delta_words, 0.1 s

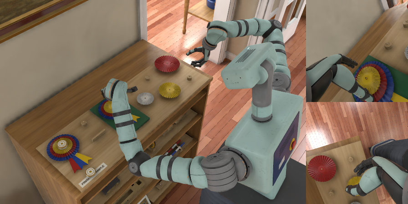R 179 913 1127, -81 53 25, 51 85 -15, 38, tips 13 14 104, 18 65 105, 4 65 105. L -172 999 936, 4 100 9, 61 4 -79, 81, tips 12 9 104, 18 -85 106, 3 -88 105. Base. Camera 1073, 0 73 68, 100 -1 0

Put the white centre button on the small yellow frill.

R right 0 open 1t500500500i500500500m500500500 L left 4 up 9 near 28 tipaway 5 ccw 5 tipright 1t501501500i500497499m500500500 B500500500
